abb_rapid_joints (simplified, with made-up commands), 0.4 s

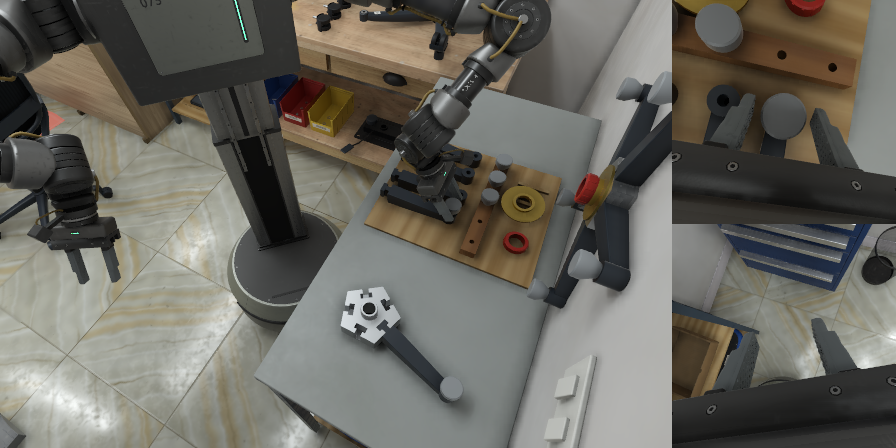R joints 101 29 -147 144 -70 -63 38, 412 -333 173, 55 -13 -82, -23 -97 0, 56. L joints 76 56 -123 120 -68 -59 26, 398 462 68, 37 40 -84, 74 -68 0, 58. Torso joints 915. Camera 896 90 884, -54 9 -83, 25 97 -7
T_ROB_R: MoveAbsJ [100.9,29.4,-147.0,143.8,-70.2,-62.8,37.9], v10, fine, tool0;
T_ROB_R: g_MoveTo 55.8;
T_ROB_L: MoveAbsJ [76.1,55.7,-122.8,120.2,-68.4,-58.7,25.8], v10, fine, tool0;
T_ROB_L: g_MoveTo 58.4;
Set_torso [914.5];

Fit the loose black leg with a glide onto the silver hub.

T_ROB_R: MoveAbsJ [101.4,29.4,-147.0,144.1,-70.3,-62.5,38.0], v10, fine, tool0;
T_ROB_L: MoveAbsJ [84.5,50.3,-130.1,131.9,-77.6,-52.1,45.2], v150, fine, tool0;
T_ROB_L: g_MoveTo 54.3;
Set_torso [912.0];
